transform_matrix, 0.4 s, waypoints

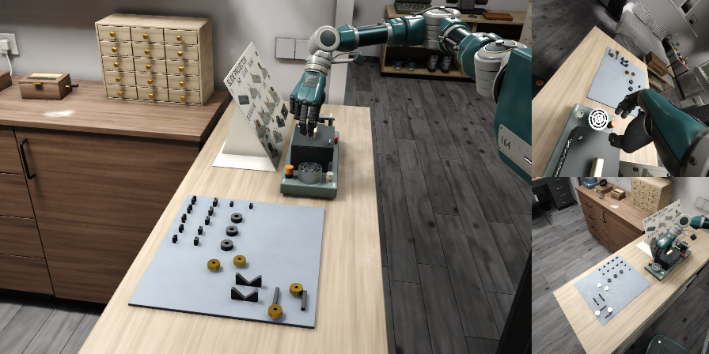R 408 -390 176, 2 -1 -100, 48 88 0, 36, tips 15 20 124, 24 71 125, 6 71 125, -10 40 65, -21 39 59. Base. Camera 672 781 695, -11 -87 -49, -99 12 2
matrix: -0.877 0.481 0.016 0.408 0.481 0.877 -0.013 -0.390 -0.020 -0.003 -1.000 0.176; gripper: 0.036; thumb: 0.015 0.020 0.124; index: 0.024 0.071 0.125; middle: 0.006 0.071 0.125; ring: -0.010 0.040 0.065; little: -0.021 0.039 0.059
base: 0.000 0.000 0.000

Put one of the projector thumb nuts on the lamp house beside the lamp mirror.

matrix: -0.789 0.614 0.016 0.450 0.615 0.789 0.007 -0.242 -0.008 0.015 -1.000 0.159; thumb: 0.015 0.021 0.124; index: 0.024 0.072 0.125; middle: 0.006 0.072 0.125; ring: -0.010 0.040 0.067; little: -0.021 0.039 0.058
